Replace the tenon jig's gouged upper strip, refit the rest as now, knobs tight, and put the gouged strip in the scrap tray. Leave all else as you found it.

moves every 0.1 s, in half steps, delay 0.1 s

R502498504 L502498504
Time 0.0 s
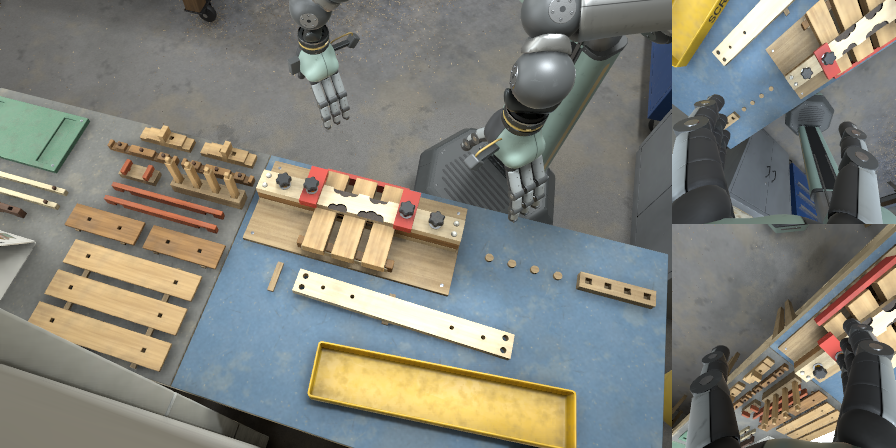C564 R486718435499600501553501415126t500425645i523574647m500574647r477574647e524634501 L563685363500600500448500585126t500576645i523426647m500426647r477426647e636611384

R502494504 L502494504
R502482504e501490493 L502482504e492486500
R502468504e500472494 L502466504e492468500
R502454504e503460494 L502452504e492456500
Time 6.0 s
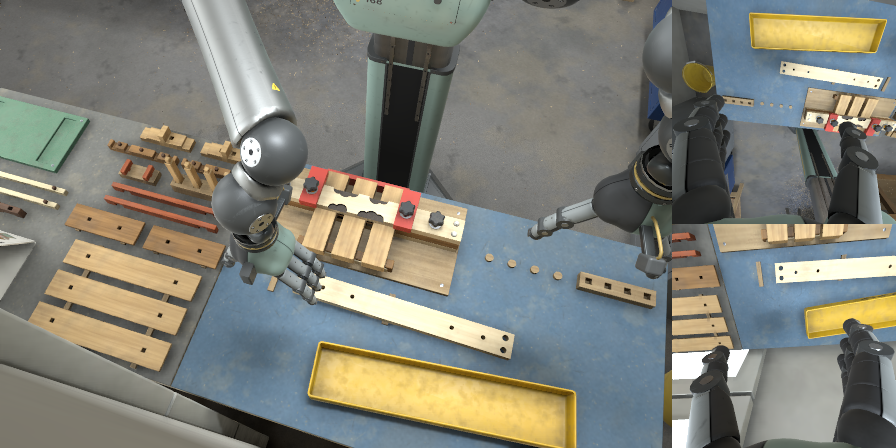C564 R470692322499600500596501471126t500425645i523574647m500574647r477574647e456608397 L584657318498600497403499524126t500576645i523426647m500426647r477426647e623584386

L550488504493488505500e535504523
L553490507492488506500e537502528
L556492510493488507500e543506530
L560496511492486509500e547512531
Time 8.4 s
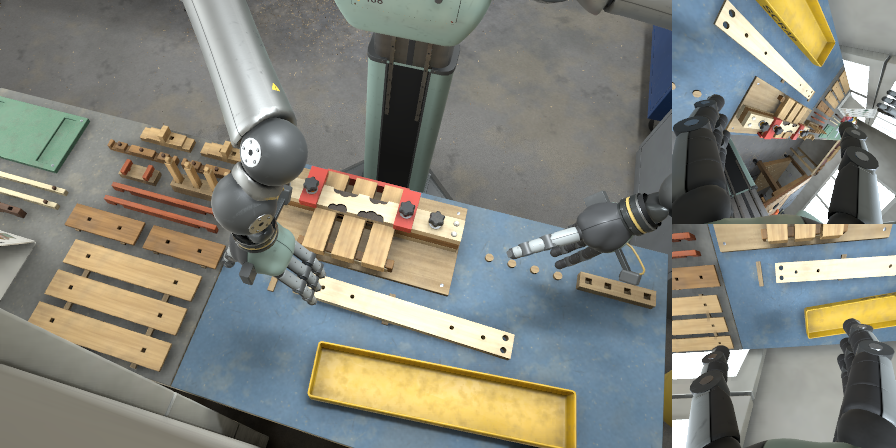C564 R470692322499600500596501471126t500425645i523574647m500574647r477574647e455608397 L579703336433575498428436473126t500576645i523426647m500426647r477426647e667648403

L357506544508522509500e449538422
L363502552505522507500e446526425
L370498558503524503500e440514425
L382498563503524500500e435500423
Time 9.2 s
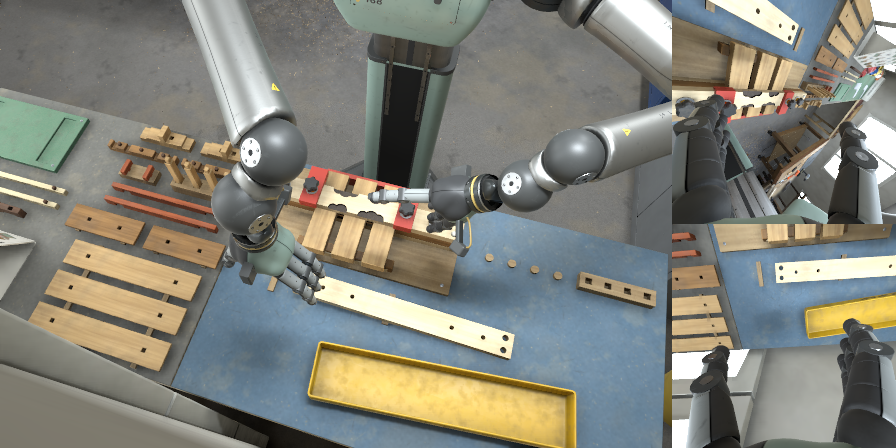C564 R470692322499600500596501471126t500425645i523574647m500574647r477574647e456608397 L526705360436573526424435495126t500576645i523426647m500426647r477426647e643653372

L451510567493520483500e430450449
L465514560492518482500e431446460
L476516554490518481500e431438466
L488520546489514479500e435438474
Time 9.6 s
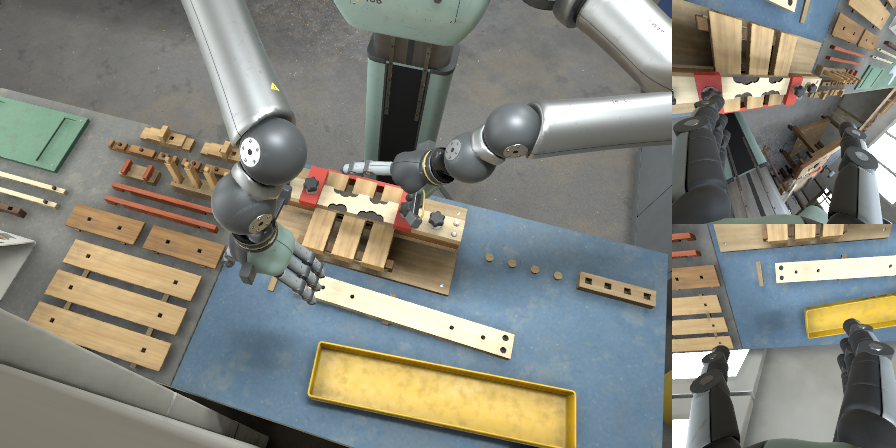C564 R470691322499600500596501471126t500425645i523574647m500574647r477574647e456608397 L517707374450581530417445510126t500576645i523426647m500426647r477426647e628643362

L501522538487512478500e439440481
L509520529486510480500e443436489
L517522520486510480500e446434495
L523520513486508480500e449438500
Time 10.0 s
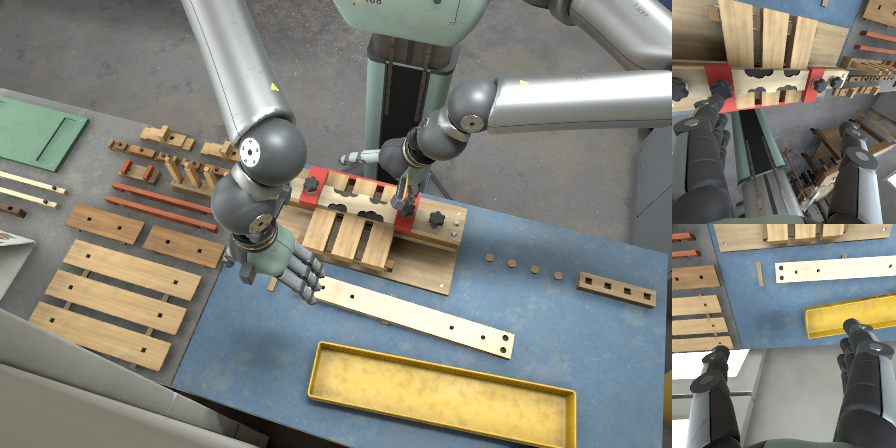C564 R470692322499600500596501471126t500425645i523574647m500574647r477574647e456608397 L518713381466591526411460522126t500576645i523426647m500426647r477426647e615629358

L527518506485504478500e451438504
L530516500483502480500e452442508
L532514494485502481500e458446511
L535510491486502482500e462450512
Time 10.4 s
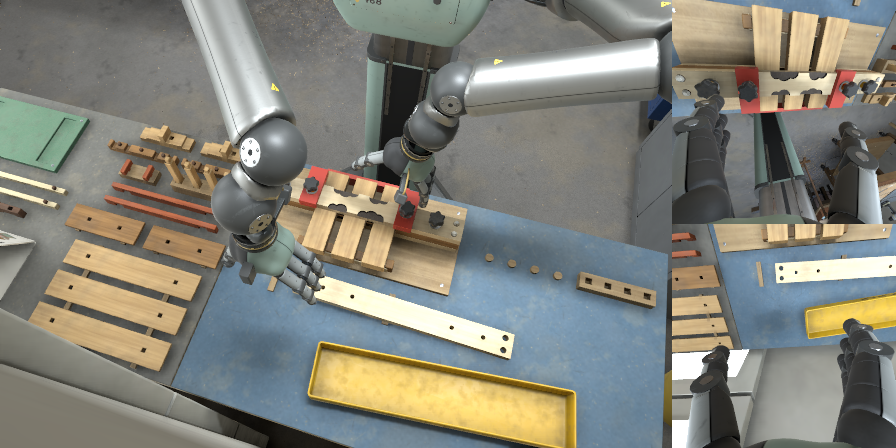C564 R470692322499600500596501471126t500425645i523574647m500574647r477574647e456608397 L524717381481597516407477529126t500576645i523426647m500426647r477426647e605615359

L533508490488500484500e467456513
L531506490488500487500e471460514
L529504488489500488500e474466514
L525500487491498489500e478472513
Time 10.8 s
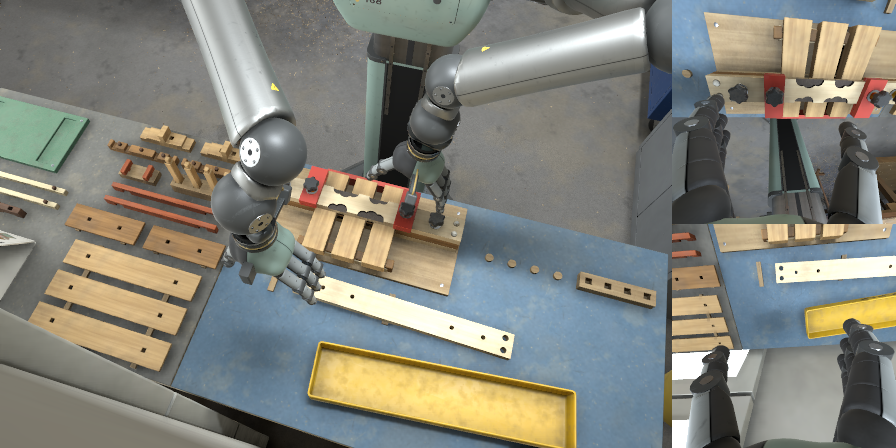C564 R470692322499600500596501471126t500425645i523574647m500574647r477574647e456608397 L532719378492599507405490531126t500576645i523426647m500426647r477426647e598605362

L521500489492498491500e479478511
L518500492493500493500e484482509
L515498495494500495500e488486508
L508498497496498496500
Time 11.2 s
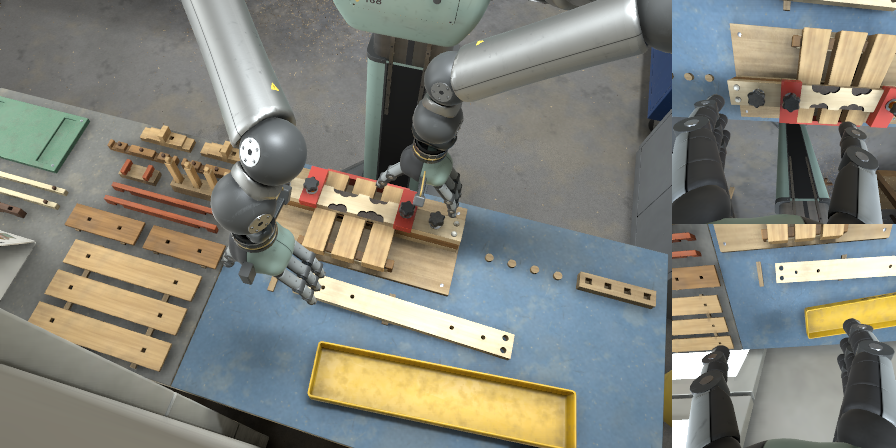C564 R470692322499600500596501471126t500425645i523574647m500574647r477574647e456608397 L536720375498600502405498530126t500576645i523426647m500426647r477426647e594600365

L504498501
L501498501499500499500
hold
hold
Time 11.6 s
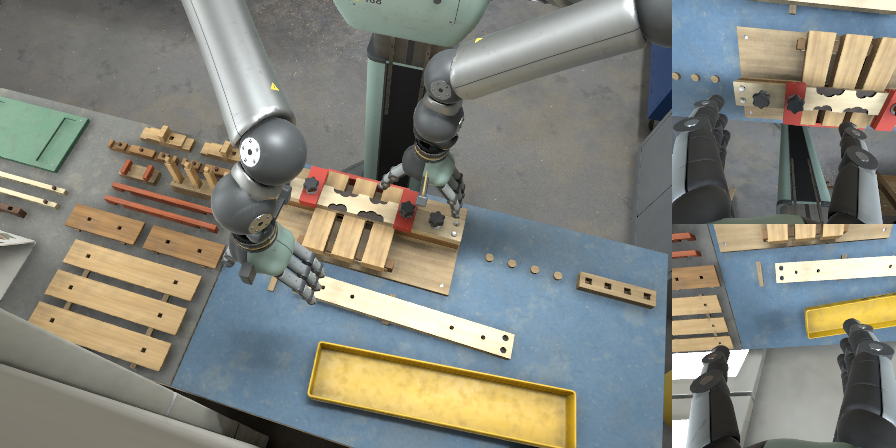C564 R470692322499600500596501471126t500425645i523574647m500574647r477574647e456608397 L537719374500600500405500530126t500576645i523426647m500426647r477426647e593598365

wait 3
L500498506
hold
hold
R503512535t500501500i500499500m500499500r500499500 L497500503t500499500i500501500m500501500r500501500
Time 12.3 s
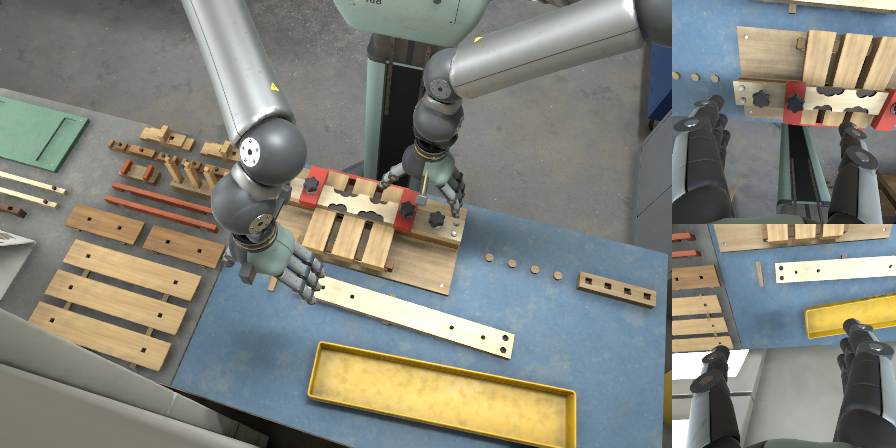C564 R470692322499600500596501471126t500425645i523574647m500574647r477574647e456608397 L537719375500600500405500530126t500576645i523426647m500426647r477426647e593598365

R507524568t500504500i500496500m500496500r500496500 L496504504t500495500i500505500m500505500r500505500e501518490
R506526580t500508500i500492500m500492500r500492500 L493504507t500492500i500508500m500508500r500508500e506526484
R506524578t500510500i500490500m500490500r500490500 L493504507t500490500i500510500m500510500r500510500e502522486
R509524577t500510500i500490500m500490500r500490500 L496506504t500490500i500510500m500510500r500510500
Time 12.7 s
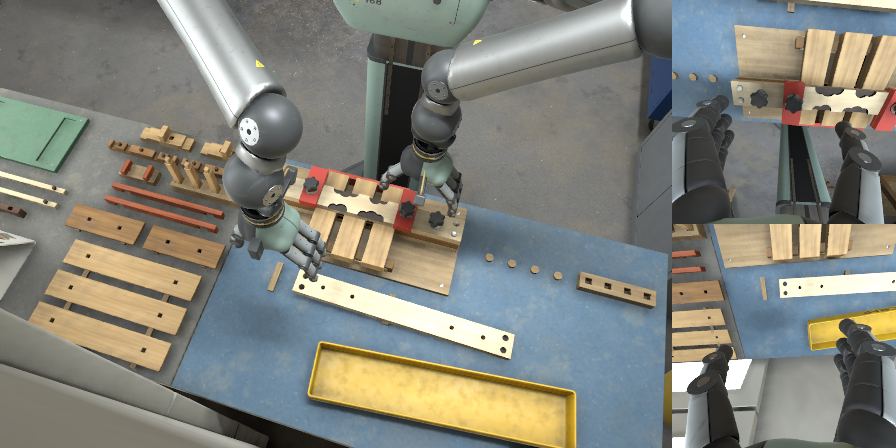C564 R472697335499600499596501471120t500430645i523568647m500568647r477568647e444607401 L536720375500600500405500530120t500570645i523432647m500432647r477432647e593601364

R510526579t500509499i500490499m500490499r500490499 L497506503t500491500i500511500m500511500r500511500
R509526577t500507499i500489499m500489499r500489499 L497504503t500492500i500511500m500511500r500511500
R507526576t500506500i500489500m500489500r500489500e463508521 L496504504t500494500i500511500m500511500r500511500
R507526576t500506500i500489500m500489500r500489500e469506520 L496506504t500494500i500511500m500511500r500511500
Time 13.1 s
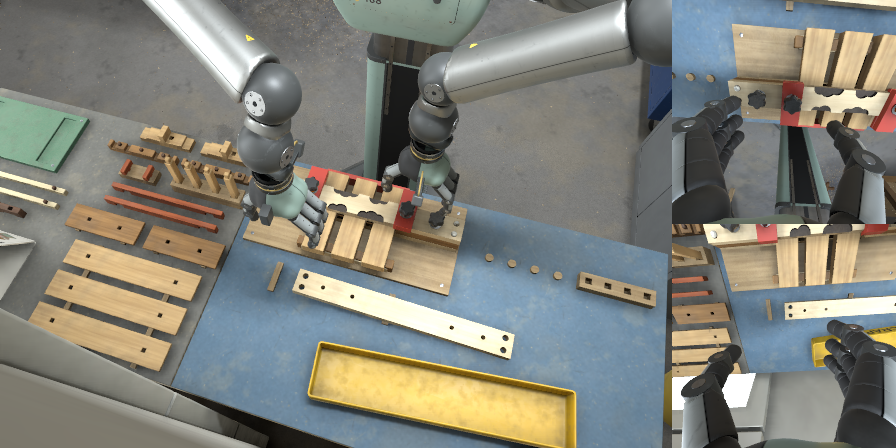C564 R474702351499600499596501471097t500440645i523554646m500554646r477554646e431608408 L536722376500600500405500530097t500560646i523445647m500445647r477445647e592603363

R509526575t500507500i500489500m500489500r500489500e470508519 L496506504t500493500i500511500m500511500r500511500
R510526576501502499500t500508500i500488500m500488500r500488500 L497504506t500492499i500511500m500511500r500511500
R510526576t500509500i500488500m500488500r500488500 L497504506t500491499i500512500m500512500r500512500
R509526575t500510500i500488500m500488500r500488500 L496504504t500491500i500512500m500512500r500512500
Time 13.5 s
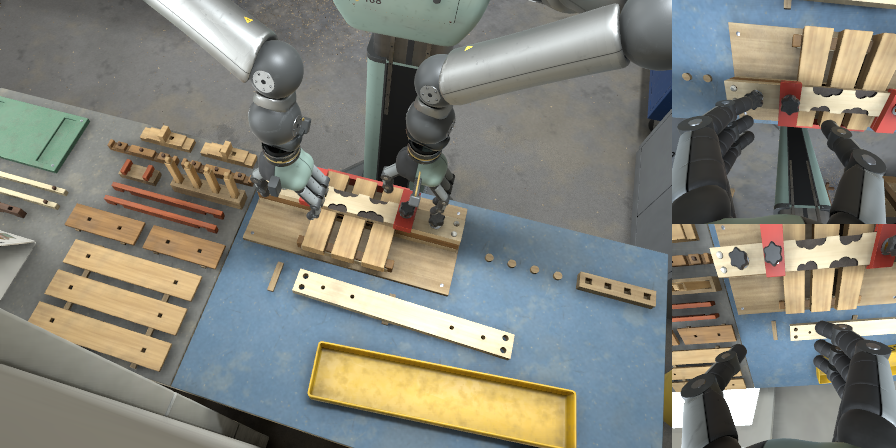C564 R476708367500600499595500470077t500447645i523542646m500542646r477542646e424610413 L535723376500600500405500530077t500553645i523458647m500458647r477458647e591604362

R509526575t500510500i500494500m500494500r500494500 L497504503t500490500i500510500m500510500r500510500
R510526576t500510500i500495500m500495500r500495500 L497506503t500490500i500505500m500505500r500505500
R510528573t500510500i500496500m500496500r500496500e486512506 L499506504t500490500i500504500m500504500r500504500
R512534564t500510500e496512499 L497504506t500490500
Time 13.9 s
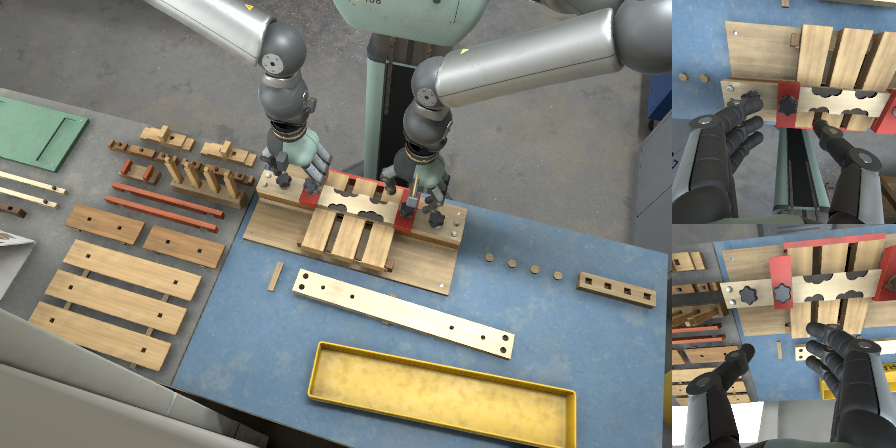C564 R478714383500600499595500470058t500457645i523533647m500533647r477533647e418613416 L534724377500600500405500530057t500543645i523468647m500468647r477468647e589605362

R513540552t500503500i500499500m500499500r500499500 L497504506500498500500t500497500i500501500m500501500r500501500
R517552529t500510498i500493499m500493499r500493499 L497506503t500490499i500506499m500506499r500506499
R518556510t500502500i500499500m500499500r500499500 L497506503t500498500i500501500m500501500r500501500
R511540502t500505500 L499506501t500496500
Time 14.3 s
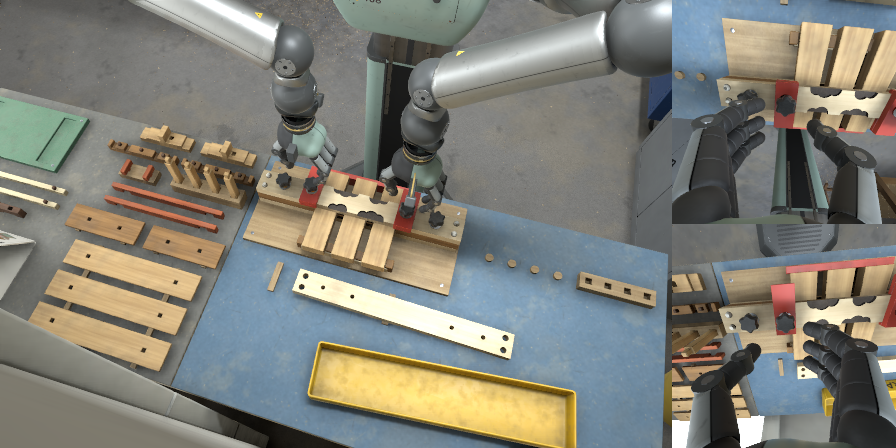C564 R481724392500600499595500470046t500465645i523529646m500529646r477529646e418618414 L533726377500600500404500529045t500535645i523472647m500472647r477472647e588606361

R504518501 L501506501t500498500i500498500m500498500r500498500
R501506501500500500500t500502500 L502506504
R500502503 L502504504
hold
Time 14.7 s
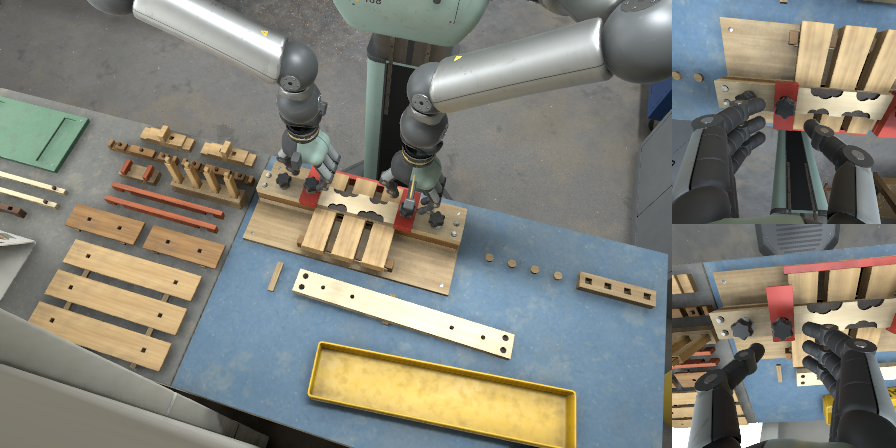C564 R482729392500600500595500470044t500468645i523529647m500529647r477529647e419622411 L533727377500600500404500529044t500532645i523471647m500471647r477471647e587607360

R501500501
hold
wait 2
L500498503
R502498504
